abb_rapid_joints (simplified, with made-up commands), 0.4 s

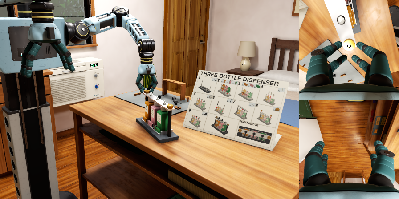R joints 114 21 -101 64 -69 98 133, 556 -125 382, 0 0 -100, 0 100 0, 112, tips 19 -66 131, 19 66 131, -19 66 131, -19 -66 131. L joints 18 109 -39 117 -83 64 -109, 345 452 168, 0 0 -100, -58 -82 0, 32, tips 18 25 131, 19 -24 131, -19 -13 128, -19 14 128. Torso joints 796. Base. Camera 1353 -445 548, -70 64 -31, 67 74 1
T_ROB_R: MoveAbsJ [114.5,21.2,-100.8,64.2,-68.8,98.4,132.5], v10, fine, tool0;
T_ROB_R: g_MoveTo 111.7;
T_ROB_R: Set_thumb [18.6,-65.9,131.1];
T_ROB_R: Set_index [18.6,65.7,131.2];
T_ROB_R: Set_middle [-18.6,65.7,131.2];
T_ROB_R: Set_ring [-18.6,-65.7,131.2];
T_ROB_L: MoveAbsJ [18.0,108.9,-39.3,117.4,-82.5,63.9,-108.8], v10, fine, tool0;
T_ROB_L: g_MoveTo 32.4;
T_ROB_L: Set_thumb [18.2,24.6,131.3];
T_ROB_L: Set_index [18.6,-24.0,131.3];
T_ROB_L: Set_middle [-18.6,-13.2,128.2];
T_ROB_L: Set_ring [-18.6,14.3,128.3];
Set_torso [795.9];
Set_base [0.0,0.0,0.0];

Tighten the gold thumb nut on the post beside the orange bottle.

T_ROB_L: MoveAbsJ [17.6,109.7,-38.6,118.8,-82.2,63.8,-90.2], v20, fine, tool0;
T_ROB_L: g_MoveTo 33.8;
T_ROB_L: Set_thumb [18.1,25.3,131.2];
T_ROB_L: Set_index [18.6,-25.3,131.1];
T_ROB_L: Set_middle [-18.6,-23.6,130.7];
T_ROB_L: Set_ring [-18.6,24.5,130.8];
Set_base [-0.1,-0.1,0.0];
